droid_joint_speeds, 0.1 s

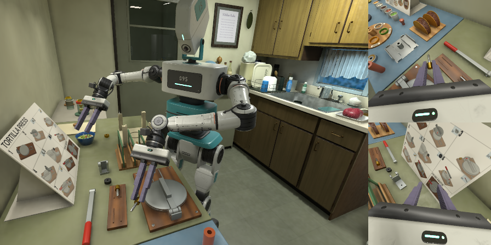R joints 25 78 -28 126 -125 56 37, 515 -327 994, 69 13 -71, 19 -98 0, 50. L joints 80 28 -95 91 -145 76 89, 651 156 932, 68 19 -71, 26 -97 0, 17. Torso joints 393. Base. Camera 1016 520 1398, -80 -47 -37, -52 85 5

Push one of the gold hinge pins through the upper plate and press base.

[-0.02, 0.02, 0.00, -0.01, 0.03, -0.04, -0.01, 0.61, 0.05, 1.25, -0.10, 0.79, 0.25, -1.22, -1.23, 1.00, 0.000, 0.000, 0.000, 0.00]
